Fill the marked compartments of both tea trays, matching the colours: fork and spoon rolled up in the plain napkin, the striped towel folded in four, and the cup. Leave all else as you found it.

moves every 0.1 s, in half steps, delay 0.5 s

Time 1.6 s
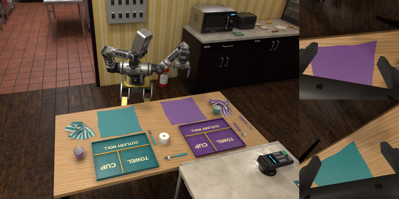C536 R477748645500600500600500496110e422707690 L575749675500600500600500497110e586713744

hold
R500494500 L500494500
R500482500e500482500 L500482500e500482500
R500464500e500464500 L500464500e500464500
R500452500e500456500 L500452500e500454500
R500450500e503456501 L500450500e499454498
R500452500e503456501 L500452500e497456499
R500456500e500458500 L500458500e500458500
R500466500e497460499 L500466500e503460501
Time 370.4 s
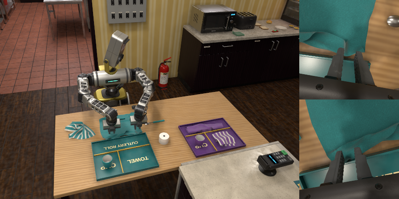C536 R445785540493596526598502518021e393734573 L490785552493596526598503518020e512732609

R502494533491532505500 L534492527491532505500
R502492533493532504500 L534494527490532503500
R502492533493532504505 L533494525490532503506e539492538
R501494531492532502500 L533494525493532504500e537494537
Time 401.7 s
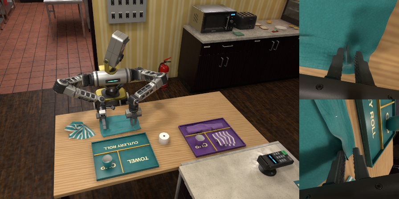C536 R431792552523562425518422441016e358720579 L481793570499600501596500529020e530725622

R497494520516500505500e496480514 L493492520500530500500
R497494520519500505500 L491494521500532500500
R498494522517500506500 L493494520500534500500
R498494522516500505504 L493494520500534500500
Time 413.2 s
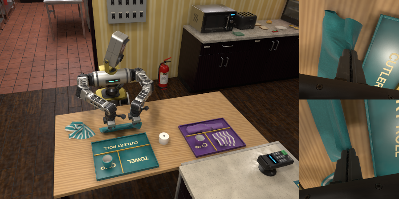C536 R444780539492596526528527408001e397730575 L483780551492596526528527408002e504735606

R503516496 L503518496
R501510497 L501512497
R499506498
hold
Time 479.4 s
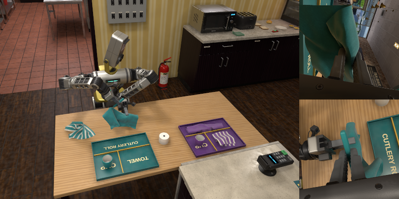C536 R457735556559578521531503405008e367716579 L471765557529504404501400497015e511718614

R489490497504500486500
R490490499504500486500
R493492499504500486500
R494492497504500486500
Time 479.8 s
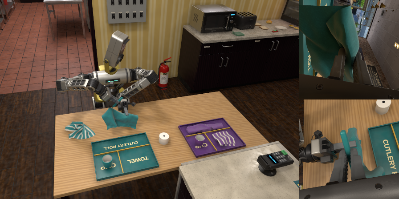C536 R456733556565572523531503405008e363719578 L471765557529503404501400497015e511718614

R492492498504500486500
R492490498506500485500
R492490498506500485500
R495490498505498488500
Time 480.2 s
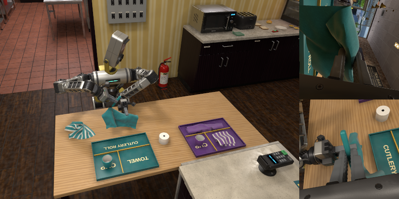C536 R454731555574563526531502405008e358723578 L471765557529504404501400496015e511718614

R497488499501500490500
R500488500501500493500
R503488501
R505488502
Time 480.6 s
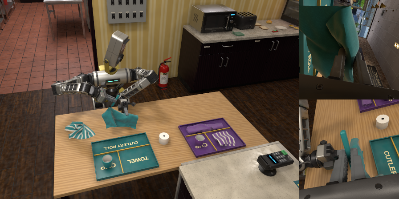C536 R452729555579554528531502405008e354727578 L471765557529504404501400497015e511718614

R506486503
R504486503
R503488501
R503490501
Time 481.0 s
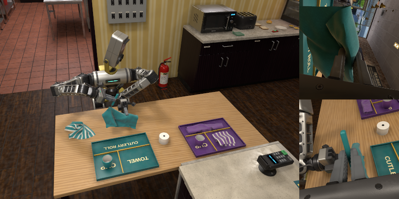C536 R453727555582549528532502405008e353728578 L471765557529503404501400497015e511718614

R503488501
R505488502
R505488502
R505488502
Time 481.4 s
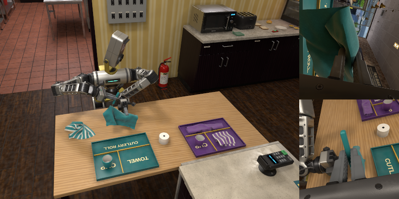C536 R454725555582549529532502405008e355727578 L471765557529503404501400497015e511718614

R504488503
R505490502
R505490502
R505490502
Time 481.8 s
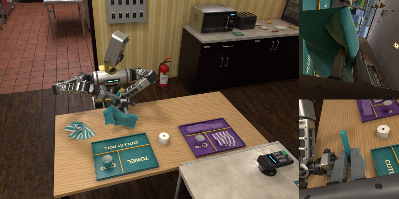C536 R455722555582549528532502405008e356725578 L471765557529503404501400497015e511718614

R505490502
R503490501
R500492500
R500494500
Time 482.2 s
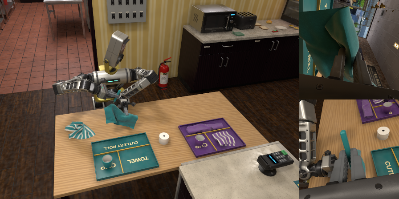C536 R456720556582550528532502405008e358724578 L471765557529504404501400497015e511718614

hold
hold
hold
hold
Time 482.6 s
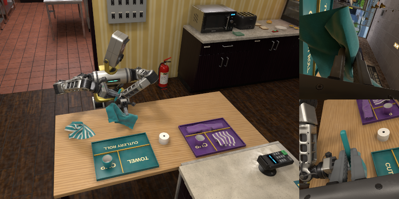C536 R457719556582550528532502405008e359723578 L471765557529503404501400497015e511718614

hold
hold
hold
hold
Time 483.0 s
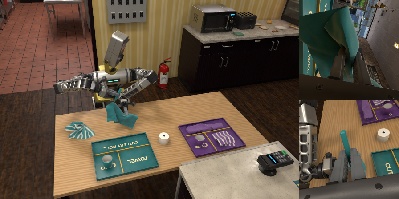C536 R457718556582549528532502405008e359723578 L471765557529503404501400497015e511718614

hold
hold
hold
hold
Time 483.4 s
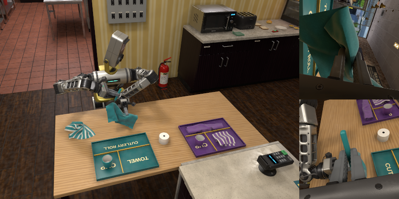C536 R457718556582550528532502405008e359723578 L471765557529503404501400497015e511718614

hold
hold
hold
hold
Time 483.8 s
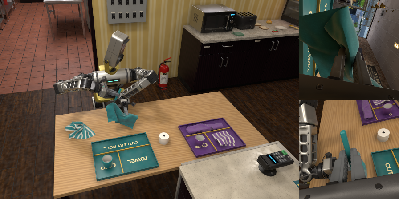C536 R457718556582550528532502405008e359723578 L471765557529503404501400497015e511718614

hold
hold
hold
hold
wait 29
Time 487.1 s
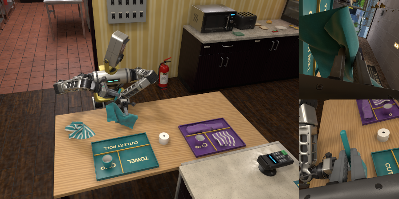C536 R457718556582550528532502405008e359723578 L471765557529503404501400497015e511718614

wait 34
R500498500498504501500
R500498500497508499500e486492508
R500498500492514498500
R502496499488520495500
R502496499486526496500
R502496499485528497500
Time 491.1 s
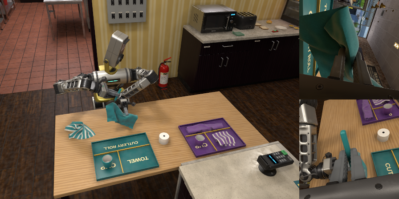C536 R457718556582550527531501405008e359723578 L471765557529503404501400497015e511718614

R502496499485528497500
R502498499484528495500
R502496499484528495500
R500496500485528494500
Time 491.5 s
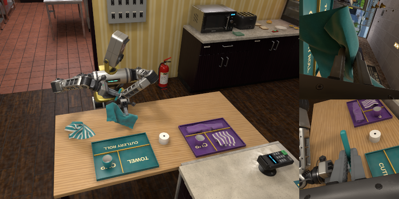C536 R458718556586549511517493402008e352721581 L471765557529504404501400497015e511718614

R500496500485528494500e483460535
R500496500485528497500
R500494500485526497500
R500496500486524496500
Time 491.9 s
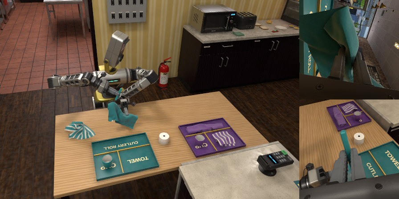C536 R458717556588545484492480402008e346717586 L471765557529504404501400496015e511718614

R498498501491520496500
R498496501494512497500
R500496500497506499500
hold
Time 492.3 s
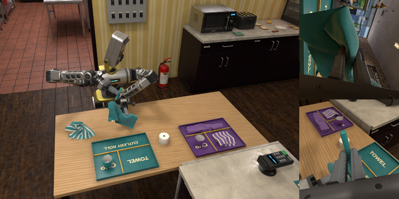C536 R458716556584540464475471408008e343708594 L471765557529504404501400496015e511718614

hold
hold
hold
hold
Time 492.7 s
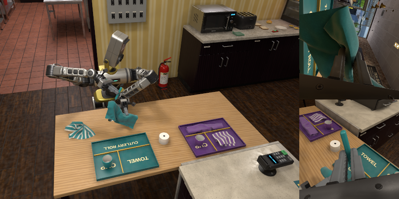C536 R458716556581536454465467413008e344703597 L471765557529504404501400497015e511718614

hold
hold
hold
hold
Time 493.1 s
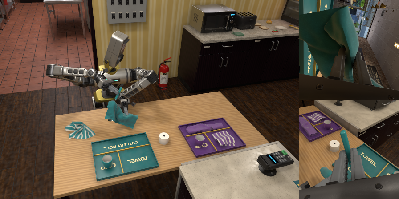C536 R458716556581537454465467413008e344703597 L471765557529504404501400496015e511718614

hold
hold
hold
hold
hold
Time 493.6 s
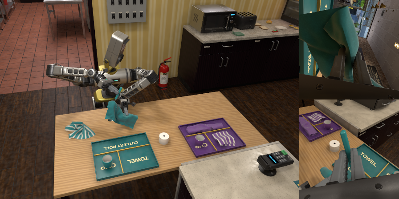C536 R458716556581537454465467413008e344703597 L471765557529504404501400496015e511718614

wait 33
R503496501
R503494501
R503492501
R503492501
R505492502
R505492502
R503492501
R503492501
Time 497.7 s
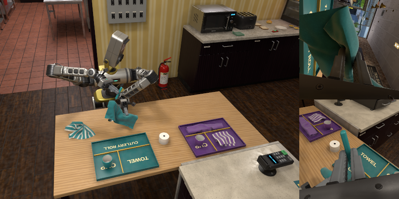C536 R459715556581537454465467412008e344703597 L471765557529504404501400497015e511718614

R504490503
R505490502
R504492503
R503494501
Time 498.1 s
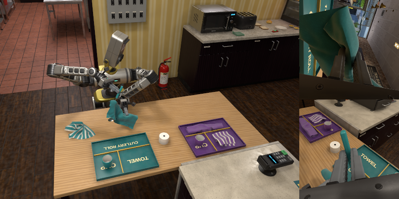C536 R460714556581537454465467413008e345702597 L471765557529504404501400497015e511718614

R503494501
hold
R500498500
hold
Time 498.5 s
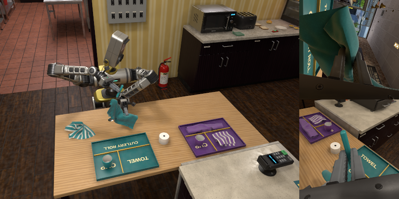C536 R461712556581537454465467413008e346701597 L471765557529504404501400497015e511718614

hold
hold
hold
hold
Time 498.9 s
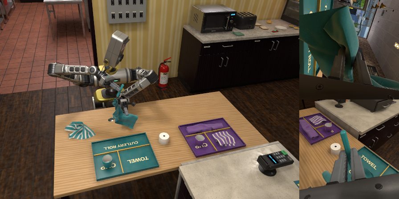C536 R461711557581536454465467413008e347701597 L471765557529504404501400496015e511718614

hold
hold
hold
hold
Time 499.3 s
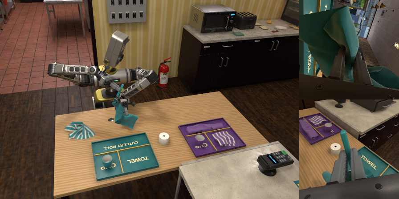C536 R461711557581536454465467413008e347701597 L471765557529504404501400496015e511718614

hold
hold
hold
hold
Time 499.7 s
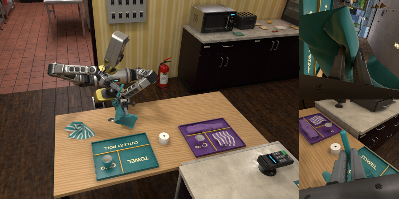C536 R461711557581537454465467413008e347701597 L471765557529504404501400496015e511718614

hold
hold
hold
hold
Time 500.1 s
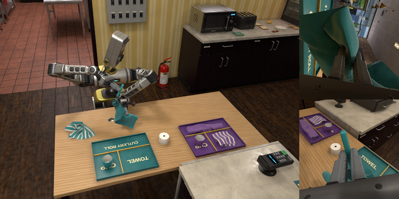C536 R461711557581537454465467413008e347701597 L471765557529504404501400496015e511718614

hold
hold
hold
hold
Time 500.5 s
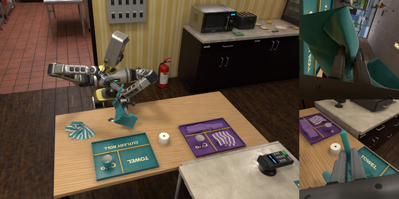C536 R461711557581537454465467413008e347701597 L471765557529504404501400496015e511718614

hold
hold
hold
hold
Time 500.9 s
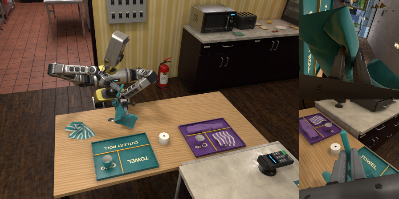C536 R461711557581537454465467413008e347701597 L471765557529504404501400496015e511718614

hold
hold
hold
hold
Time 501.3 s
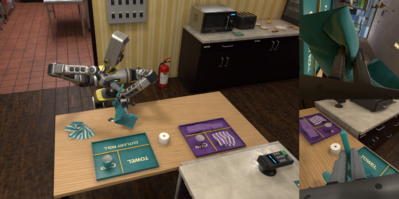C536 R461711557581537454465467413008e347701597 L471765557529504404501400496015e511718614

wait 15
R500498500
R500496500
R500492500
R498490501
R498488501
R497488499
R499488498
R499488498
R498488501
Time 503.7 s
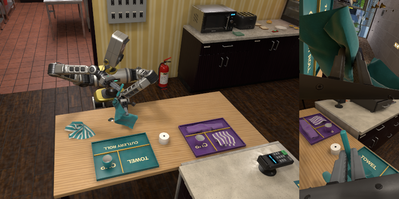C536 R461709557581537454465467413008e347701597 L471765557529504404501400497015e511718614

R498488501
R497488499
R499488498
R500488500
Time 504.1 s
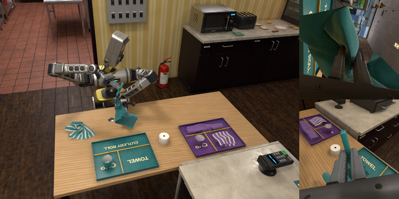C536 R461707556581537454465467413008e347701597 L471765557529504404501400497015e511718614

R498488501
R498488501
R497490499
R499490498
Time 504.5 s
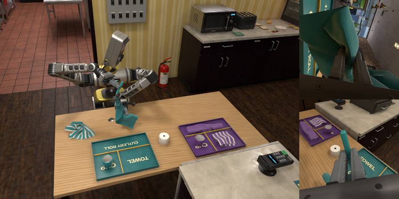C536 R460705556581537454465467413008e347700597 L471765557529504404501400497015e511718614

R497488499
R498490501
R498490501
R499490498
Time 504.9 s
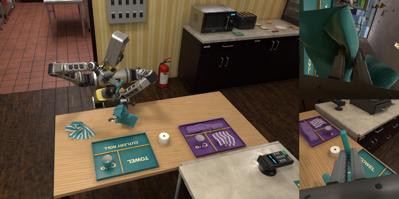C536 R460702556581536454465467413008e347700598 L471765557529504404501400496015e511718614

R499488498
R500490500
R498490501
Re499494507
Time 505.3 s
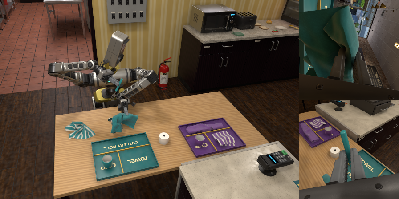C536 R459700556581537454465467413008e348700598 L471765557529504404501400496015e511718614

R499496498
hold
R500498500
hold
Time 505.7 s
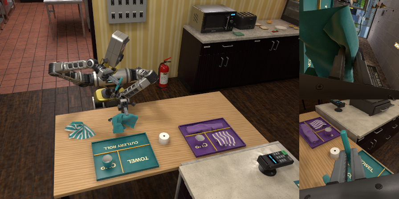C536 R459698556581537454465467413008e348700598 L471765557529504404501400496015e511718614

hold
hold
hold
hold
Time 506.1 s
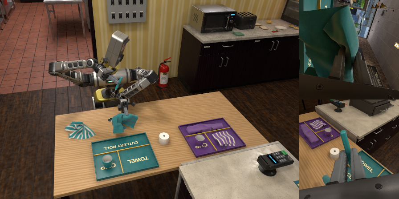C536 R459697556581537454465467413008e348699598 L471765557529504404501400496015e511718614

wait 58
R495506496500498504500 L503500501
R490512487499496510500 L504500503
R482522476501494518500 L504498503
R475528468502492524500 L505496504
R472532466502490529500 L506496506
R471536464501488531500 L506498506
R470536462501488531500 L507498505
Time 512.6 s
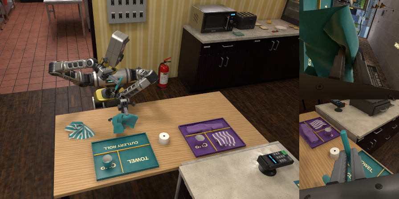C536 R458698555580539455467465412008e348700598 L471765558529504404501400496015e511718614

R469536460501490531500 L507498505
R471538461500490532500 L507496508
R474546462500492532500 L507496508
R483560461498494533500 L508496507
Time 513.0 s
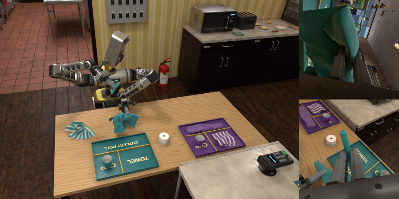C536 R452705547573556461481461410008e350703593 L472765559529504404501400496015e512717615

R493574463495496532500 L509496509
R503584464493498532500e534500488 L510496510
R505590463491500533500 L512494509498500501500
R507592464489502534500 L512494509
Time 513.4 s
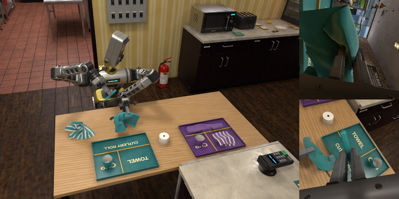C536 R446714539561572466498459409008e355704590 L474764560529504404501400496015e514716616

R507594464491502533500 L510496510
R505594465490500531500 L510496510
R505592465490500531500 L509494509e505488509
R507588471493500525500 L508494507
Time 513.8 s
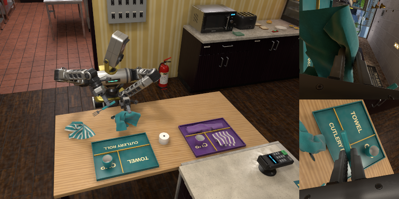C536 R445729532545582464509456411008e363705587 L476763562529504404501400496015e516716618

R506584478494500517500 L506496506
R505582484496500509500 L505498504
R506580490
R505578493e509524488 L501498502
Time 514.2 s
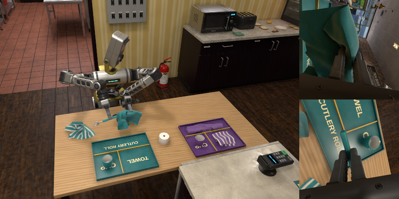C536 R447752523521588457522453414008e373708582 L478762564529503404501400497015e518714619

R504576495 L501498502
R504570495
R504564495
R503550496
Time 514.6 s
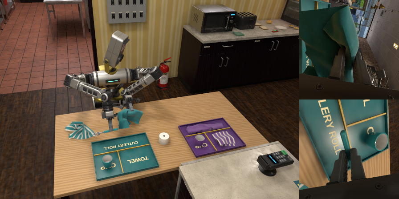C536 R448768519514588455526453416008e378714579 L479761565529503404501400497015e519713620

R502538499
R500530500
R500524500
R500516500
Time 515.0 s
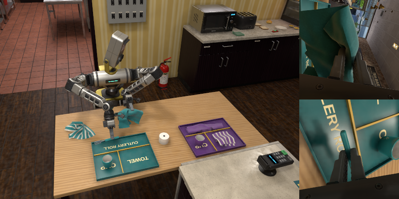C536 R449784518514588455525453416008e380720576 L480761565529503404501400497015e519713621

R500510500
hold
R500502500
hold
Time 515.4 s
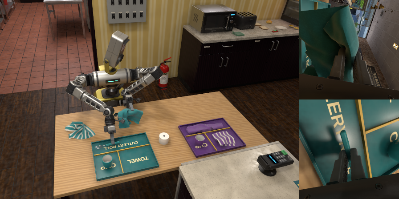C536 R449793518514588455526453416008e381723575 L480761565529503404501400497015e519713621

hold
hold
hold
hold
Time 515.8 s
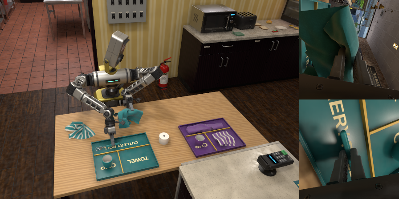C536 R450794518514588454526452416008e381724575 L480761565529503404501400497015e519713621

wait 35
R500502500500500500509
hold
hold
hold
hold
hold
hold
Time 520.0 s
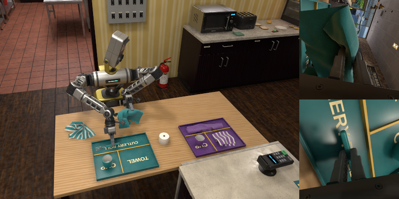C536 R449795518513588454526452416017e381724575 L480761565529503404501400497015e519713621

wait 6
R499496503
R498490505
R498482508
R497476511
R496468514503500501500
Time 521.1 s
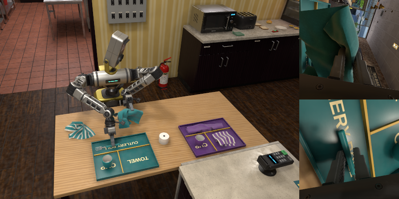C536 R449795518514588454526452416017e381724575 L480761565529503404501400497015e519713621

R495460516505500502500
R496446518508500502500
R496434521513500502507
R495424519516500505500
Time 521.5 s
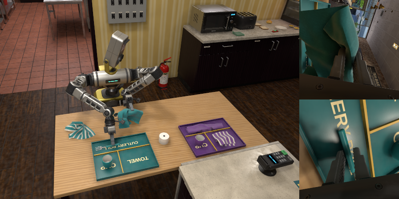C536 R449792519514588454526452416017e380722575 L480761565529503404501400497015e519713621

R496420521517500506503e512470514
R498418522519500505500e518470515
R499420526519500505500 L501500502
R502434533519500505500
